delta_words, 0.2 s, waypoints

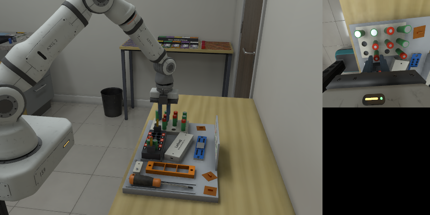R 14 545 1073, 0 100 0, 99 0 -15, 20. Base. Camera 1440, 0 42 91, 100 0 0

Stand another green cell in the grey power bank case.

R right 1 tipaway 0 close 7
